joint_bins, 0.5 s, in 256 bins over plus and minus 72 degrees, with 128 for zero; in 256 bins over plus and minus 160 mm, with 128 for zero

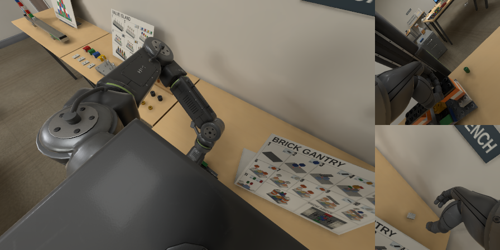R joints 101 75 -89 114 79 -67 32, 511 -310 1126, 0 0 -100, 98 18 0, 44, tips 13 11 104, 20 67 105, 6 67 105, -8 34 55, -18 33 50. L joints 81 32 -120 127 101 -67 -96, 208 103 876, 0 -1 -100, 100 -7 0, 0, tips 14 -33 90, 17 -42 91, 5 -37 57, -9 -35 50, -18 -34 46. Torso joints 771. Base. Camera 105 40 1423, 38 29 -88, 61 -79 0

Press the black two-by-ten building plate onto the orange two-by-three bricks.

128 127 128 128 128 128 128 139 128 128 128 128 128 128 128 128 128 128 128 128 128 128 128 124 127 126 123 125 130 125 0 129 121 125 129 133 124 128 128 127 128 128 127 128 128 127 128 128 128 128
